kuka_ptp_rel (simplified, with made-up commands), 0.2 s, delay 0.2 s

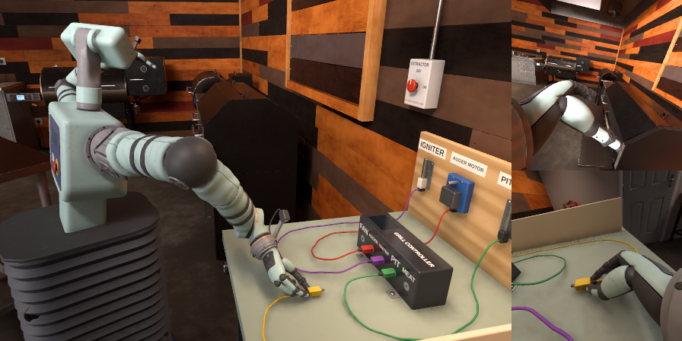R joints 45 104 -82 120 65 -106 -112, 324 -622 15, 57 -57 -59, -73 -68 -5, 1, tips 13 30 104, 14 51 105, 6 37 54. L joints -18 99 75 129 100 -128 171, 391 456 433, 86 6 -51, -4 -98 -18, 81, tips 13 10 103, 18 -89 104, 3 -89 105. Torso joints 218. Base. Camera -114 -1074 527, 53 77 -35, 83 -56 -1

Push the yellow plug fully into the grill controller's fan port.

R: PTP_REL {A1 6.86, A2 -3.58, A3 0.37, A4 -2.05, A5 6.89, A6 -6.97, A7 -0.58}
R: GRIP(0.0)
R: SET_thumb({thumb_x 0.0, thumb_y -2.5, thumb_z 0.5})
R: SET_index({index_x -0.6, index_y 2.5, index_z 0.5})
R: SET_middle({middle_x 0.0, middle_y 0.0, middle_z 1.3})
L: PTP_REL {A1 0.06, A2 0.18, A3 0.15, A4 -0.17, A5 0.20, A6 -0.15, A7 0.03}
SET_torso({t1 -1.0})
